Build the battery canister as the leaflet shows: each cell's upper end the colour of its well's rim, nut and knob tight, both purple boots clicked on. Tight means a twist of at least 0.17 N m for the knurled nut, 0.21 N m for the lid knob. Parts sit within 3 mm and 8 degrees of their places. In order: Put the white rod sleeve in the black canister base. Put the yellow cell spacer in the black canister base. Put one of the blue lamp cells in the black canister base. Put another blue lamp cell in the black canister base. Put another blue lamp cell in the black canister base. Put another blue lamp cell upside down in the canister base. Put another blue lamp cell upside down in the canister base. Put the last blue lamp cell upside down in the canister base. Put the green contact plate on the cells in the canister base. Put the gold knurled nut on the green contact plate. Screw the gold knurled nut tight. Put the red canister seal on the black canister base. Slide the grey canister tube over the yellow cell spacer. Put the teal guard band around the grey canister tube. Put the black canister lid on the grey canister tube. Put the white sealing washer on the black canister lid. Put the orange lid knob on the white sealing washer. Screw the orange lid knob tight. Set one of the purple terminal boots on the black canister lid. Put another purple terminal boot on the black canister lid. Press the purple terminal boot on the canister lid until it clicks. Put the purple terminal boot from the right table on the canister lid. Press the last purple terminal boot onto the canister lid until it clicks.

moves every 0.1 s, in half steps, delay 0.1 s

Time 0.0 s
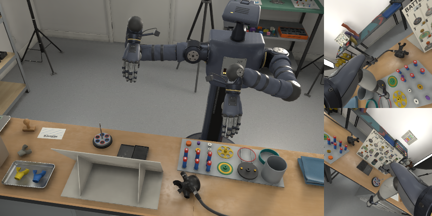C541 R474696533500600500489500401096t515488623i521606624m504606625r487607622l472604602e467710604 L572712466500600500511500599096t515512623i521394624m504394625r487393622l472396602e649695504

hold
R500496500 L500496500
R500484500e500486500 L500486500e500486500
R501470501e500470500 L501470501e500470500
R501458501e500460500 L501458501e500460500
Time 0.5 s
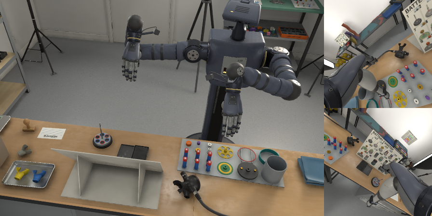C541 R474693533500600500489500401096t515488623i521606624m504606625r487607622l472604602e467709604 L572710466500600500511500599096t515512623i521394624m504394625r487393622l472396602e649694504

R501450501e500450500 L501450501e499454501
R500452500e500452500 L500452500e500456500
R500458500e500458500 L501458499e500458500
R501460499e500460500 L501460499e500460500
